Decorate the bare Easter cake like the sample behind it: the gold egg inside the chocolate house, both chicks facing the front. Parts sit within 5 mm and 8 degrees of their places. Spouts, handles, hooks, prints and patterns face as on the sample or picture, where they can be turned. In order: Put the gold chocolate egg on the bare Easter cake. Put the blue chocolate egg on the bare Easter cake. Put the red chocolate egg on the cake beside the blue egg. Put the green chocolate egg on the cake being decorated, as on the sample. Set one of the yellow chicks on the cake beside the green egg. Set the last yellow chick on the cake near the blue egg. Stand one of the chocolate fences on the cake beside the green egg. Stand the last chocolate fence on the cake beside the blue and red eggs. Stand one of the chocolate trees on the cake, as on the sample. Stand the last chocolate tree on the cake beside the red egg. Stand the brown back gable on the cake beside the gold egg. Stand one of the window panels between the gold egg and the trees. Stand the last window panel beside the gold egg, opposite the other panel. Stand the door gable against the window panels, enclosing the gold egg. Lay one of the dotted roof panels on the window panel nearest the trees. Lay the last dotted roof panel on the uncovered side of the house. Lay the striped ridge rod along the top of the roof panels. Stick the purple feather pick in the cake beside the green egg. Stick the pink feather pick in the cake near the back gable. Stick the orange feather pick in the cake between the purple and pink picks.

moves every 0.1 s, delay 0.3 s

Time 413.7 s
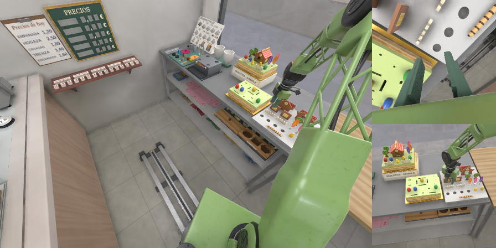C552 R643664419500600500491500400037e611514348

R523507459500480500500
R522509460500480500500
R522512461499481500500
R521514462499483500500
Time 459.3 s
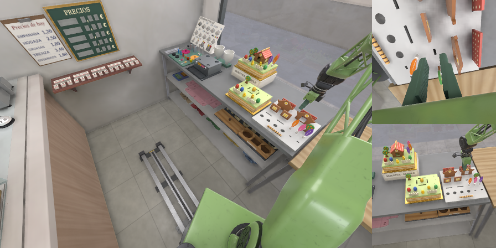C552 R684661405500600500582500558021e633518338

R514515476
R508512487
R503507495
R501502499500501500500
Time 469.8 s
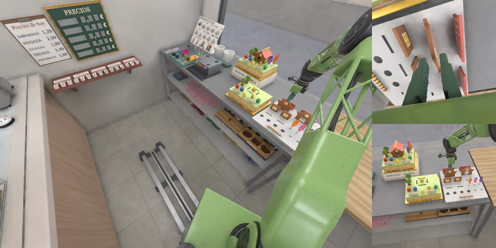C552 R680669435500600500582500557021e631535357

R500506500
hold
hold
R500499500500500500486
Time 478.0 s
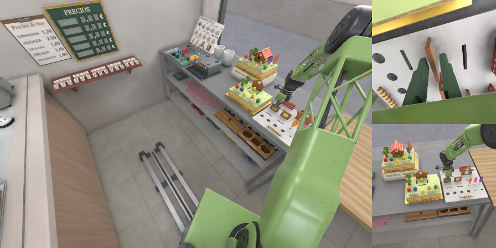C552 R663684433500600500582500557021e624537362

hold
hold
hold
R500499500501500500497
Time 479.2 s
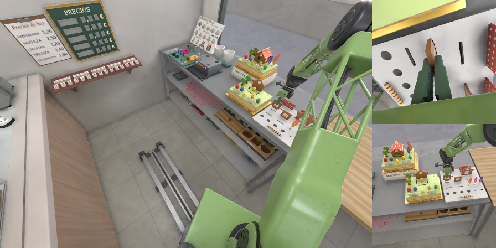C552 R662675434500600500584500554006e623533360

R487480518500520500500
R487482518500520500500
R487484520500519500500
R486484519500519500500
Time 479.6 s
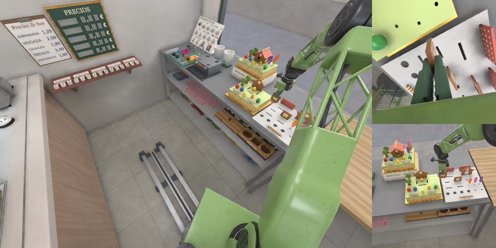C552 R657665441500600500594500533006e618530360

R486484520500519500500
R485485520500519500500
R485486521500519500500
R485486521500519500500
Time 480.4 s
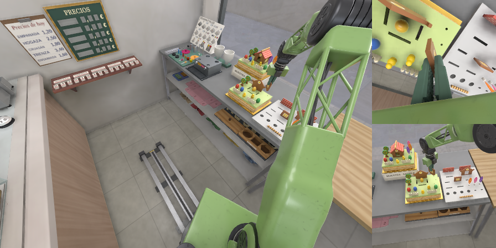C552 R645652458500600499597500476006e608531365

R483492523500519500500
R484493523500520500500
R484495523500519500500
R483498523501518500500
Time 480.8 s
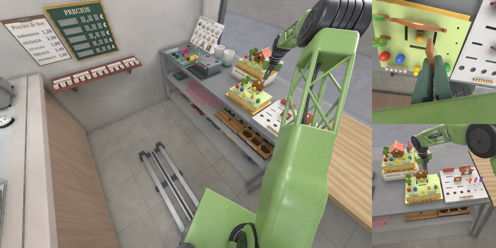C552 R638647468500600500586499449006e603534369

R485503521501516500500
R487509519500513500500
R490516515500509500500
R493523510500506500500
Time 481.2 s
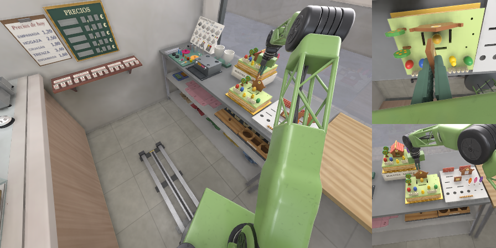C552 R631645478500600500568500427006e599539374

R497521505
R499516501
R500509499
hold
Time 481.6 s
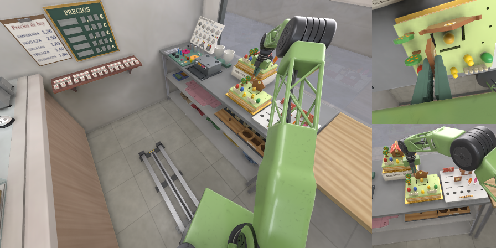C552 R627653483500600499558499419006e597547380

hold
hold
R500506501
R500513501
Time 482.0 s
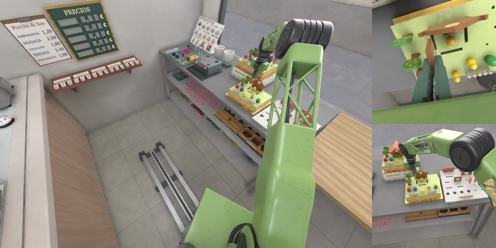C552 R627656483500600500558499419006e597549381

R501522501
R501526500
R500523500
R499517500
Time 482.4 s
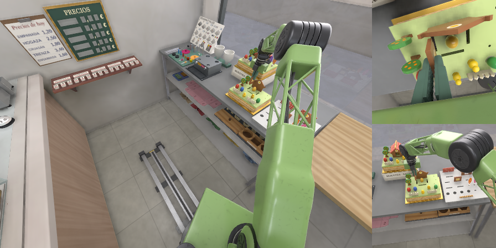C552 R627660484500600500558500419006e597550382

R500510500
R500508500
R500507500
R500509500
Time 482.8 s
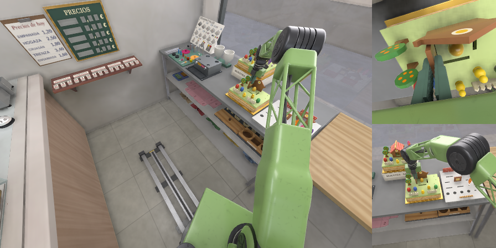C552 R627669484500600500559499419006e598555384

R500510500
R500508500
R500505500
hold
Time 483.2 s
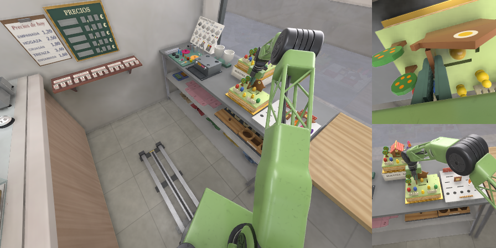C552 R627672484500600500559499419006e598557385

hold
R500503500
R500501500500500500508
R500500500
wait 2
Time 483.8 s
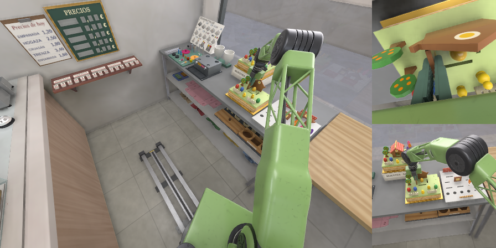C552 R627673484500600500559500419006e598557385

R500499500
R500494500
R501486500
R501478499
R502474497500499500507
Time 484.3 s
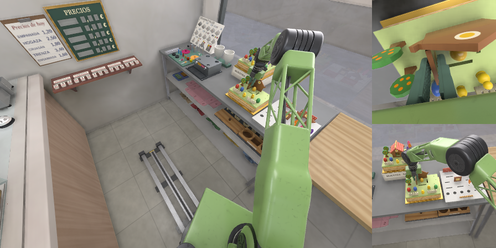C552 R627673484500600500559500419014e598557385

R507476490500497500500
R513482483500494500500
R516489478500490500500
R517492475500486500500
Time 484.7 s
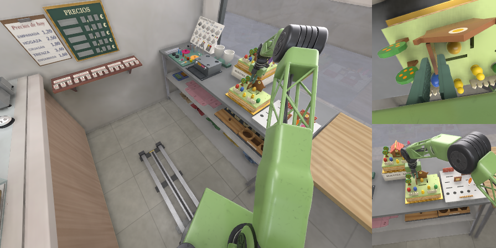C552 R627666483500600500559500419014e598553383

R518495474500483500500
R519497473500481500500
R519499473500481500500
R518500473500481500500
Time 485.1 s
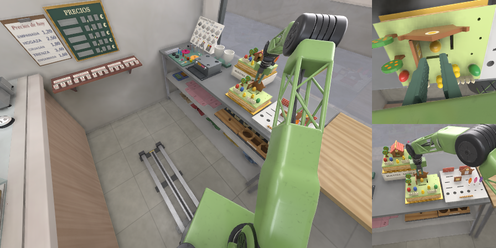C552 R634659474500600500570500429021e601543376

R519501473499481500500
R519502473499481500500
R519502473500481500500
R519503473500481500500
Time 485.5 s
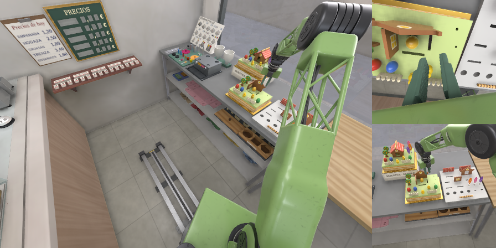C552 R641658464500600501585500448021e606536369

R519504473500481500500
R519504473499481500500
R519505473500481500500
R518506474500481500500
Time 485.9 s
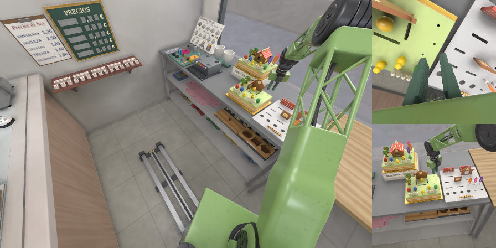C552 R649659452500600500597500475021e612531363

R519506473500481500500
R518507474499481500500
R519508474500482500500
R518508474500482500500
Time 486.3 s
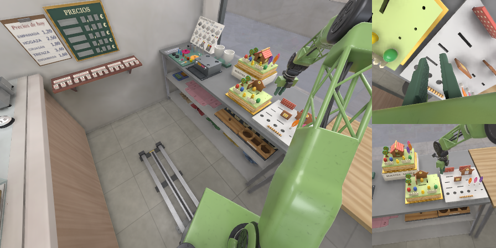C552 R658661439500600501600500507021e617527358

R518509474500481500500
R517512475499482500500
R518515476500485500500
R517516477500489500500
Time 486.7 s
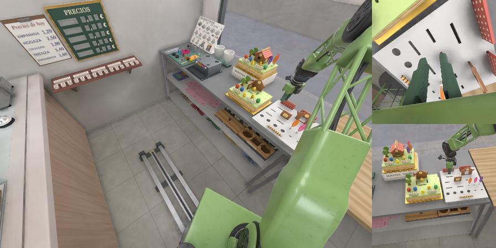C552 R666664429500600501595500531021e623525352

R512516483500494499500
R506513491500497499500
R502507497
hold
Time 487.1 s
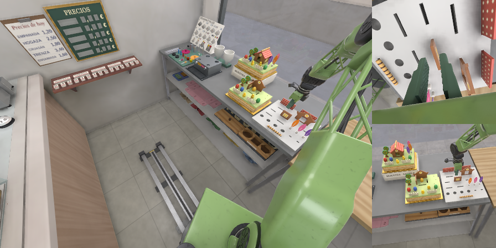C552 R674670417500600500584500555021e629525349

hold
hold
R499506500
R499512500
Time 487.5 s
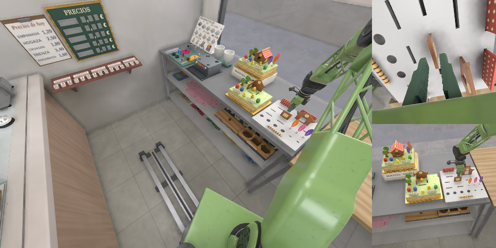C552 R676674415500600500582499557021e631527349

R500519500
R501522500
R500520500
R500513501
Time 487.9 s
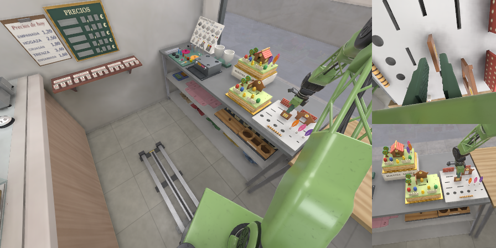C552 R676677415500600500582499557021e632528350

R500505500500500500500
R500502500
R500500500500500500486
hold
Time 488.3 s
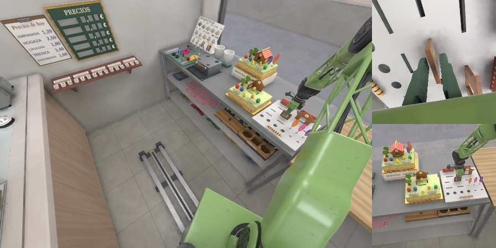C552 R676684415500600500582499557021e634533353

hold
hold
R500499500500500500497
R500494500
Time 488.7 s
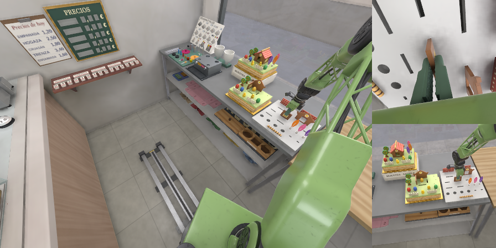C552 R676685415500600500582500557007e634533353

R500488500
R499480502500501500500
R497476505500503500500
R493476509500507500500
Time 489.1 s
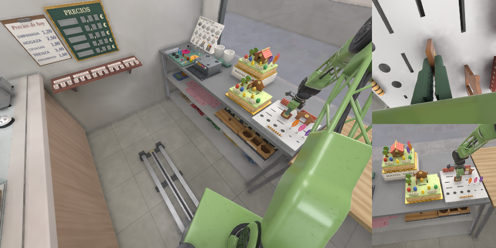C552 R676684415500600500582500557006e634532352

R490479513500511500500
R488483517500515500500
R488484518500518500500
R487487518500520501500
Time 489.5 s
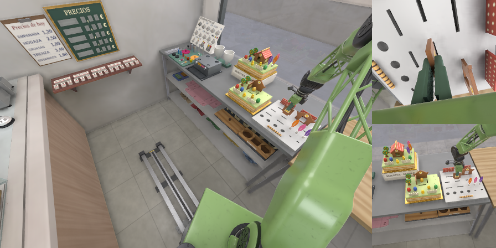C552 R674674417500600500585500553006e630527350

R487488519500520500500
R486489520500519500500
R486490520500519500500
R486490520500519500500
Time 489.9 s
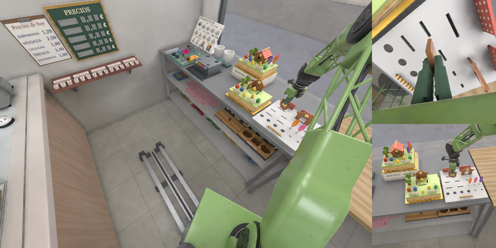C552 R669668425500600500596500529006e625526352

R486491520500520500500
R486491521500520500500
R485492521500519500500
R485492521500519500500
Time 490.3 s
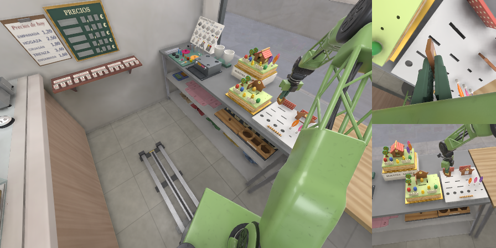C552 R663663433500600500600500500006e620526355

R486493520501519500500
R486494521501519500500
R485494521500519500500
R485495521500520500500
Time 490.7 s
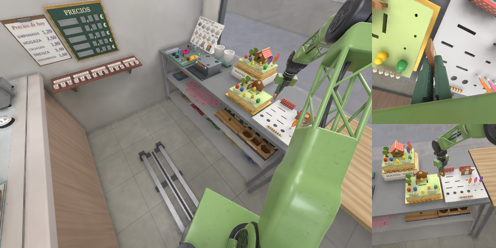C552 R656659443500600500595500468006e615527359

R485495521500520500500
R485495521500519500500
R485496522500518500500
R484497522501517500500
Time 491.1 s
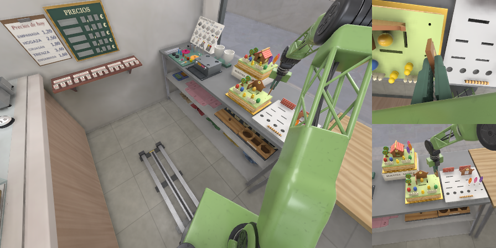C552 R649657452500600500581500441006e611530363

R485499522501514500500
R487503518500508500500
R491506513500503500500
R496503506
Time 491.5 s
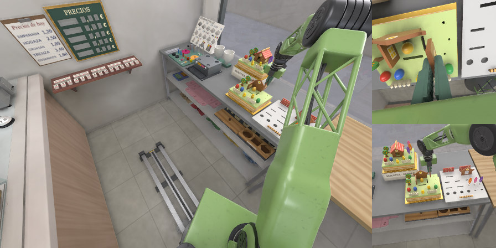C552 R643655460500600500565500424006e607533367

hold
R500500500
hold
R500501500500501500500
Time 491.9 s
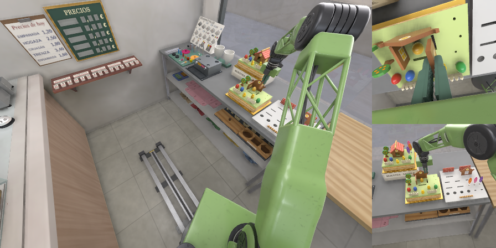C552 R639656466500600500559500419006e604537371

R501506500
R501512500
R501521500
R500526500
R500524500
R500516500
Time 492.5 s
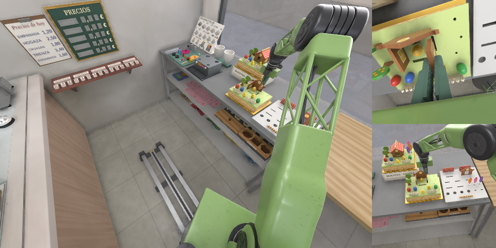C552 R640659466500600500558500419006e605539372

R500510500
R500508500
R500507500
R500508500
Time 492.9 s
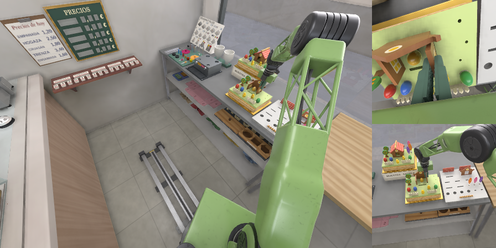C552 R640668466500600500558500419006e606543375

R500509500
R500509500
hold
hold
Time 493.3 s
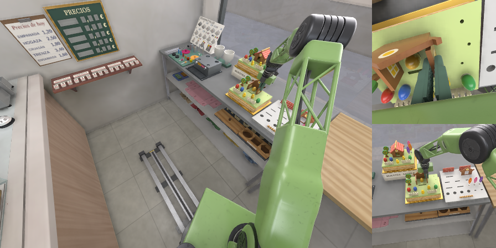C552 R640672466500600500558500419006e606545376

R501503500
R501502500500500500508
R500501500
hold
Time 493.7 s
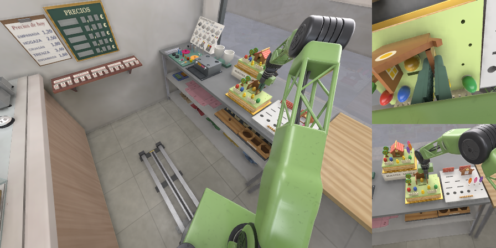C552 R640673467500600500558500419006e606546376

hold
R500499500
R501493500
R501486500
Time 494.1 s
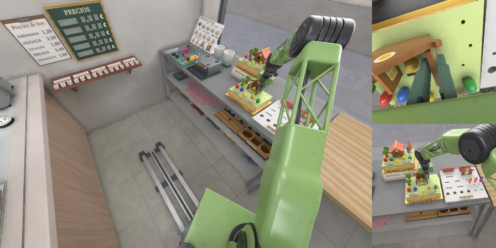C552 R640673466500600500558500419014e606546376

R501478499
R502474498500499500507
R509475491500496500500
R516480484500493500500
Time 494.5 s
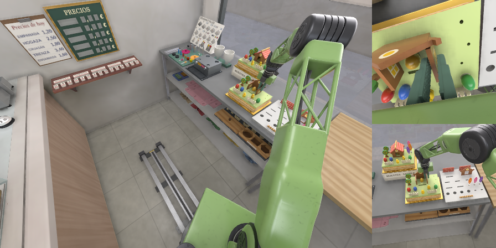C552 R640671466500600500558500419014e606544375

R520485480500489500500
R521489479500485500500
R523494477499483500500
R524494476499482500500
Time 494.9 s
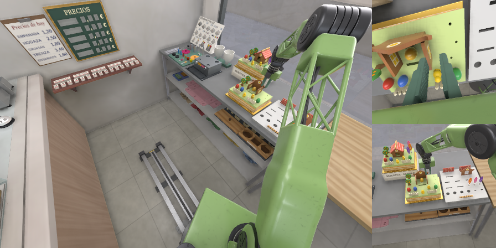C552 R643661464500600500561500421021e607537370

R523496476500481500500
R524497477500481500500
R523497476500481500500
R524498476500481500500
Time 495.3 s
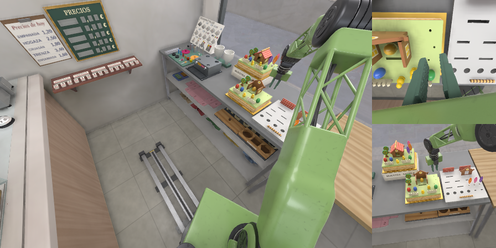C552 R653656453500600500580500440021e613532364

R524499476500481500500
R524500476499481500500
R523500476499481500500
R524500476500481500500
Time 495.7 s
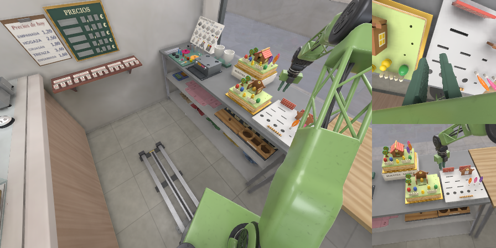C552 R662655444500600500592500461021e619527357

R524501476500481500500
R524503476500481500500
R524504477500481500500
R524504476500481500500
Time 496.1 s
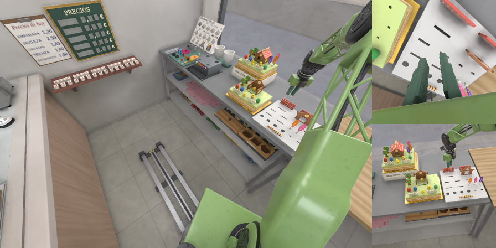C552 R673655434500600500599500489021e625525351

R524504476500481500500
R524505476500481499500
R523506477500482499500
R522508477499483500500
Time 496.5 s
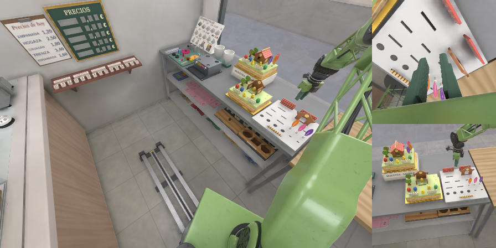C552 R684656422500600500598500522021e632524346

R523511478499485500500
R522514479500489500500
R515514485500494500500
R508512492500497500500
